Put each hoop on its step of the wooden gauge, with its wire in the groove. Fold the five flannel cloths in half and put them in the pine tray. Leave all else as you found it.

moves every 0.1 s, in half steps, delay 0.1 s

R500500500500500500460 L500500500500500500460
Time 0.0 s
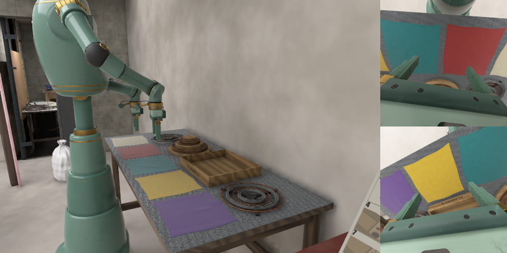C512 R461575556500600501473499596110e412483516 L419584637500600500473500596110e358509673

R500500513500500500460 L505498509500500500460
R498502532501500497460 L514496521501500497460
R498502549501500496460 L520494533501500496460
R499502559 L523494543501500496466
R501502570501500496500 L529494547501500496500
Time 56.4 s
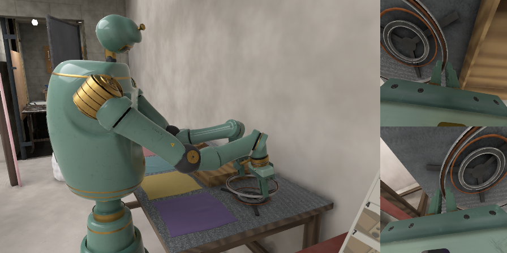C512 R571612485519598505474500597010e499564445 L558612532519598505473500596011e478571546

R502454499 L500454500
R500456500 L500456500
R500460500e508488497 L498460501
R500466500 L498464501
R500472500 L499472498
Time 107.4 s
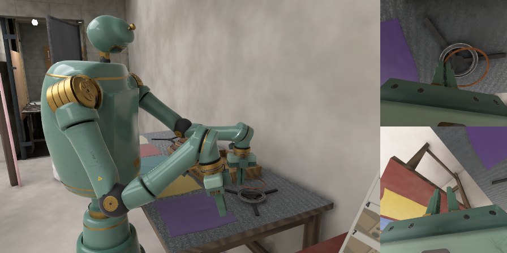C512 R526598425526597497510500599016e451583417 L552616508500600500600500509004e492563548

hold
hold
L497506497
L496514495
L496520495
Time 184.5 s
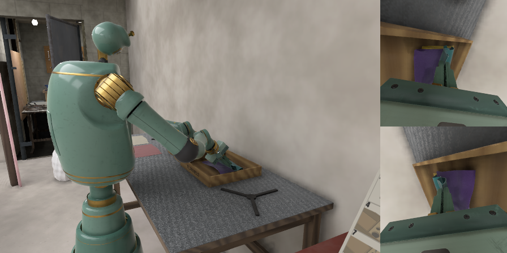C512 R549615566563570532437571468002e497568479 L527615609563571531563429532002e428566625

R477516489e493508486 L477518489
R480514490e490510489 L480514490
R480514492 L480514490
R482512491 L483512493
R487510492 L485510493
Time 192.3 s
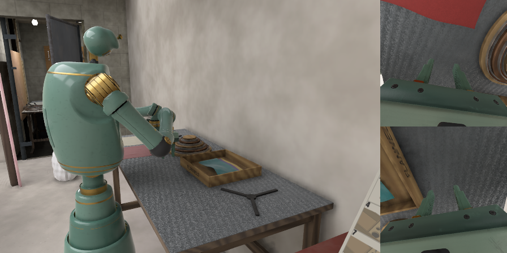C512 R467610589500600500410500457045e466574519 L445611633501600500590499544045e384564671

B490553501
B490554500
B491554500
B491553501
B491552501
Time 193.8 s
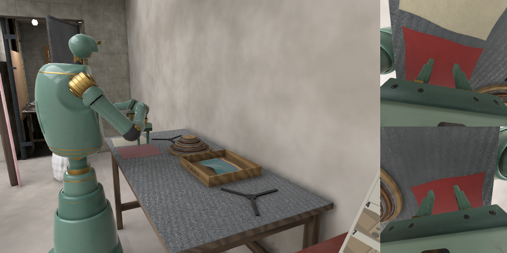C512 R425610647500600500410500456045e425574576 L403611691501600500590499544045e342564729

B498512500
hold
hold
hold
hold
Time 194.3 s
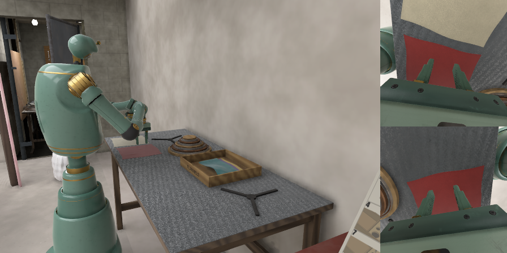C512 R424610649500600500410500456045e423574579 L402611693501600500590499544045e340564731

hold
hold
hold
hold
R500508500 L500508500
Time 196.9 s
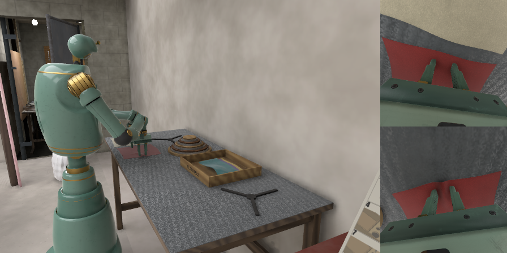C512 R424629649500600500410500456029e414581578 L403630693500600500590500543036e337572724

hold
hold
R500506500500500500490 L497504499500500500492
R500506500500500500490
hold
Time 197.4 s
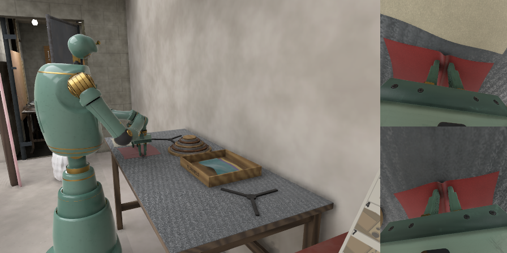C512 R424629649500600500410500456020e414581578 L403630693500600500590499543021e337572724

R502506499500500500503
R502506499500500500493 L498504501498500501492
R499506498500502500490
L500504500
hold
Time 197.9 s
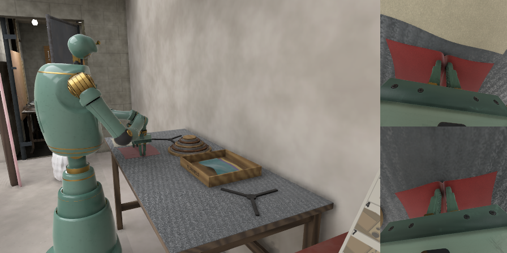C512 R424629649500600500410500457013e414581578 L403630693500600500590500543013e337572725

R501506497500500500495 L500504500501500502495
hold
R502506499
hold
R502506499500500500495 L498504501500500500495
hold
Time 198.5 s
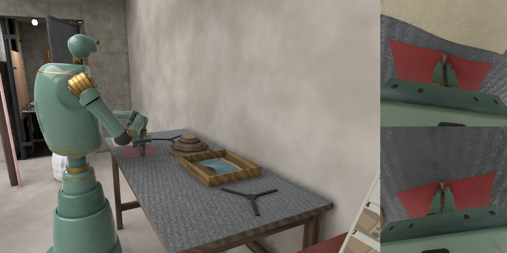C512 R424629649500600500410500456002e414581577 L403630693500600500590500543002e337572724

hold
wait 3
R502496499 L500494500500500500500
R502484499 L500482500
R502472499501500497500 L500472500501500497500
R502466499 L500466500
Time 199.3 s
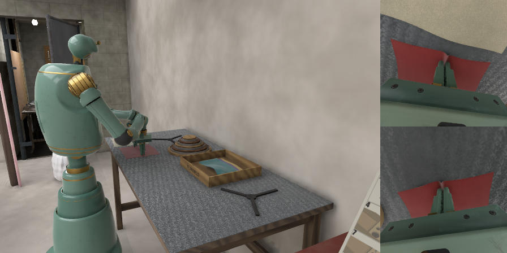C512 R424628649500600500410500457002e415581577 L403628693500600500590500543002e337571725

R500462500501500497500 L502462499501500497500e503492508
R503460501501500496500 L503460501501500497500
R503460501502500493500 L503460501502500495500
R504456501503500490500 L504456499506500492500
R508452499506500487500 L508454497506500487500
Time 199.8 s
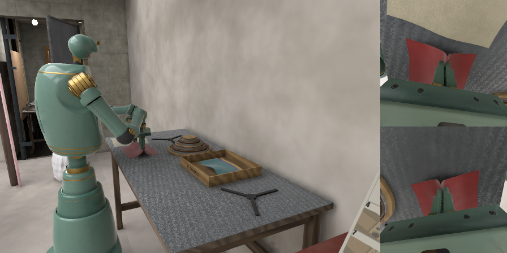C512 R424617649505600502410506456002e418578577 L403617693505600502590495543002e338567729

R512450498508500487500 L512450498507500485500
R516450497507500485500 L516448499507500485500
R518448496507500483500 L518450496507500485500
R521450495507500483500e537470491 L520452495507500485500
R524452496509500482500e538468489 L521452495509500482500
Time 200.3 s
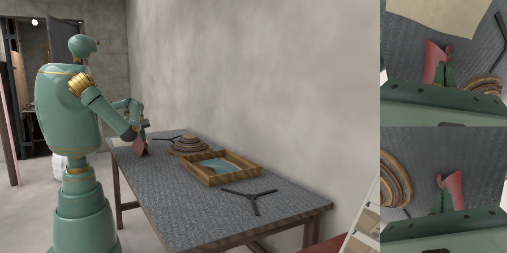C512 R428605649518598509412520457002e423575576 L406605692517598508589481542002e340564731

R526458495509500484500e526478489 L525454493509500482500
R525462493507500485500e515488488 L527460493509500482500
R529464492507500483500 L531462491509500482500
R533464493509500482500 L533466491509498482500
R537468489509500482500 L535468492509498482500
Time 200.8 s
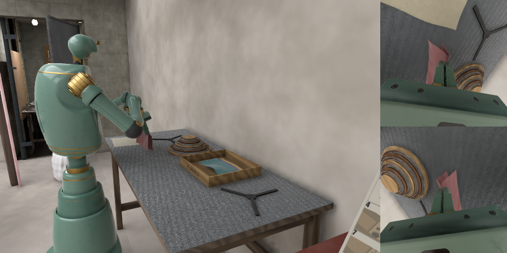C512 R435593647534593516417538460002e430569572 L414593690534593516583462540002e346562730

R538472489507500483500 L537472489509500484500e527508480
R540474488507498485500 L538474489509500484500
R541478490508498487500 L538478489507500485500
R538480489508500487500 L538480487506500485500
R535482490506500487500 L536482488506500487500
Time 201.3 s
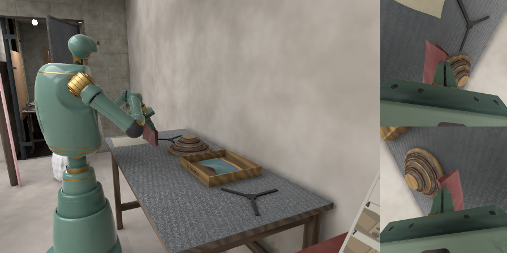C512 R445586644545586522422550462002e432568567 L423586688545586522578450538002e352563726

R533486491504500488500 L533484491507498489500
R529490492505500490500 L527488493505500490500
R517494494 L515494495
L505498496
R500498500
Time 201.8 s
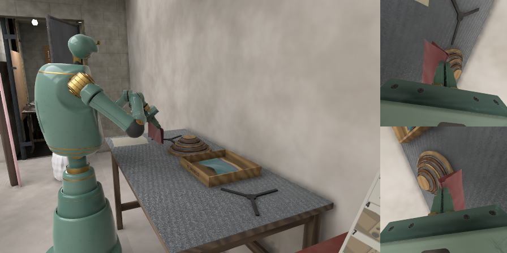C512 R452583642552581526427559464002e433566561 L431583685553581526573441536002e357564723

hold
hold
hold
R498500501 L498500501
hold
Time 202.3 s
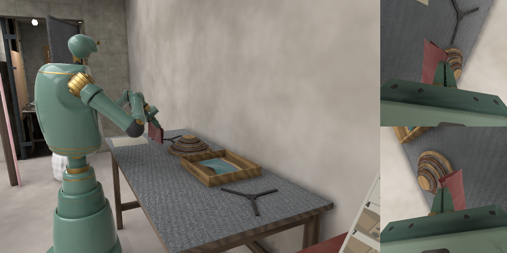C512 R452583642552581526427559464002e434566561 L431583685553581526573441536002e357564723

R498500501 L498500501
hold
hold
hold
hold
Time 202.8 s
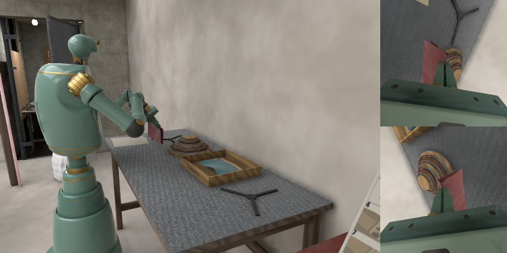C512 R452583642552581526427559464002e433566562 L431583685553581526573441536002e357564723

hold
hold
B500498500
B501493500
B503485500
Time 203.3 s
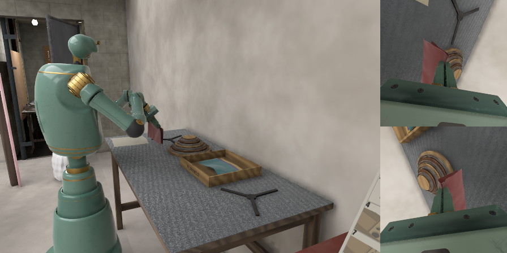C512 R452583642553581526427559464002e434566561 L431583685553581526573441536002e358564722

B505476500
B506468500
B507460500
B508453500
B509447500
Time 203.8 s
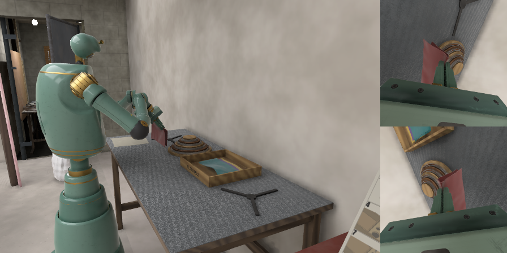C512 R462583629553581526427559464002e445566546 L441583672553581526573441536002e369564707

B510443499
B511439499
B511436500
B512432500
B512433499
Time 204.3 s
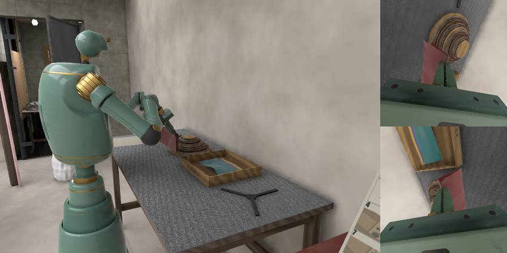C512 R481583602553581526427559464002e464566519 L460583645553581526573441536002e388564680

B512432499
B512434500
B511438500
B510441500
B509446500
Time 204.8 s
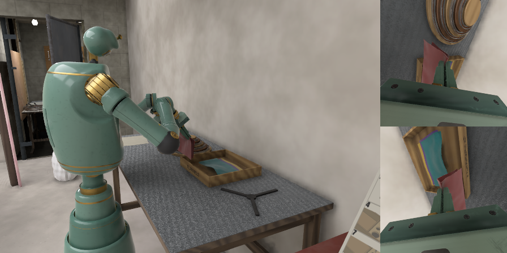C512 R500583576553581526427559464002e481566495 L479583619553581526573441535002e405564657

B509451500
B508457499
B506466499
B505473500
B503482500
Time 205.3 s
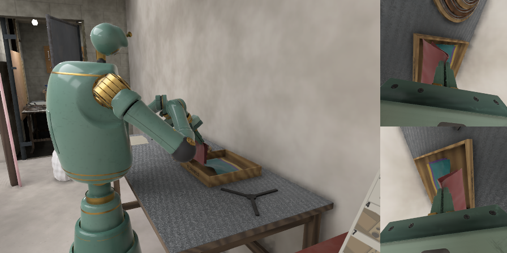C512 R515583555552581526427559465002e496566475 L494583598553581526573441535002e420564636

B502490500
hold
hold
hold
hold
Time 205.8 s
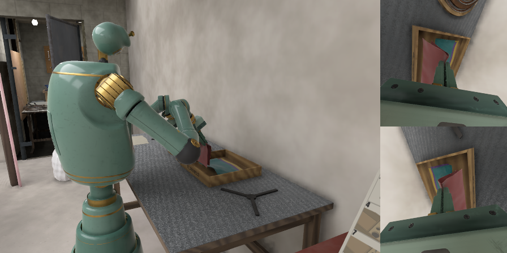C512 R518583552553581526427559464002e499566471 L496583595553581526573441535002e423564632

hold
hold
hold
hold
hold
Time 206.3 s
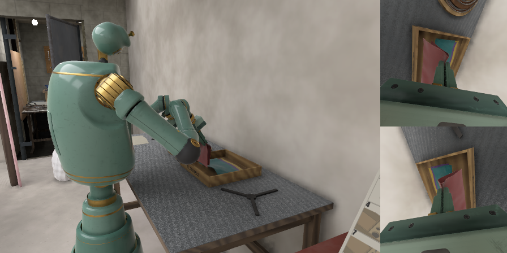C512 R518583551553581526427559465002e499566471 L496583595553581526573441535002e423564632

hold
hold
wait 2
R512500504501500497500 L512500504501500497500
R527500510502500495500 L527500510502500495500
R536502513502498495500 L536500513502498495500
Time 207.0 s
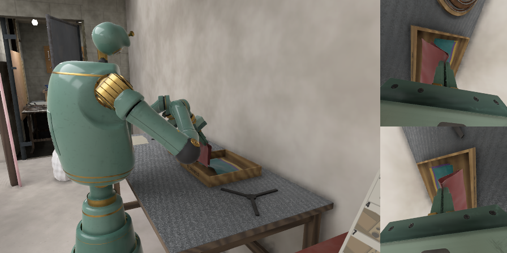C512 R520583552554580526428560465002e499566471 L499583596554580526572440535002e424563632

R541502515502498495500 L539502516502498493500
R546502516504498492500 L544502518504500492500
R549502519506498492500 L549502519503500490500
R551504520506498492500 L553502520503498490500
R554504522504500492500 L554504522504498492500
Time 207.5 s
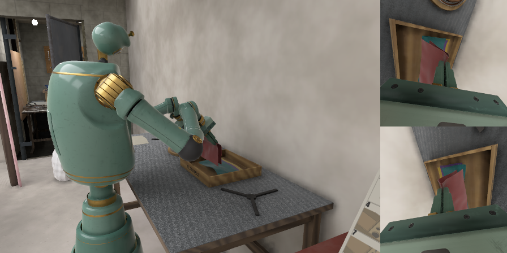C512 R532584557557577529432564466002e501563471 L510584600558576529568435534002e426562632

R557504523504500492500 L555504525504500492500
R558506527 L556504527
R557508529502498495500 L558504528502500495500
R558508528 L558506528502500495500
R556508527502500495500 L555508530
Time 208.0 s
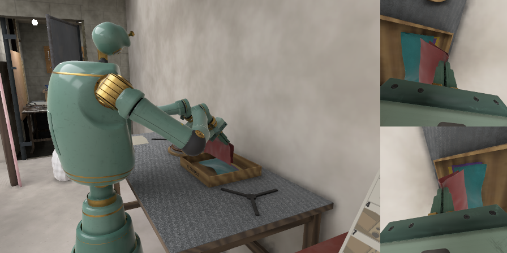C512 R549586564561573531435568467002e504559477 L527586607561573531565431533002e433558629

R552508529 L550510527501502496500
R547512526503500497500 L547512526502500495500
R541514522503500497500 L541514522
R533520516 L534518518501500497500
R528524514 L529524516
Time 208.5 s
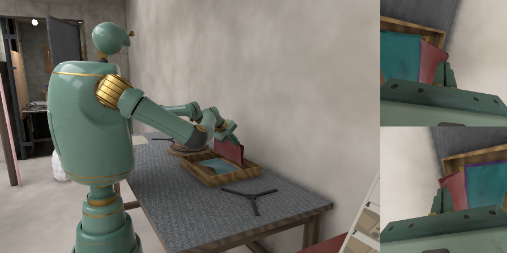C512 R560589570563571532436570468002e505557483 L538589613563571532564430532002e437555627

R523528511 L521528512
R516528509 L516528509
R503522503 L505522502
R492518496 L492516496
R485516493 L485514493
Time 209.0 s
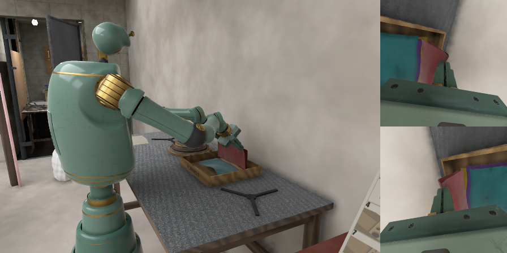C512 R564596572563571532437571468002e504558486 L542596615563571532563429532002e439556624

R482516491 L483516493
R482518491 L482520491
R482522491 L482522489
R480522490 L480522490
R477522489 L478522491
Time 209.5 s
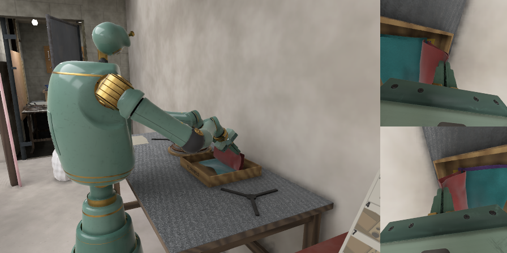C512 R560601570563571532437571468002e502560484 L538601613563571532563429532002e437559624

R477524489 L477524489e485510505
R477524489 L477524489
R476526487 L477526489
R475526488 L476526487
R475526488 L475524488
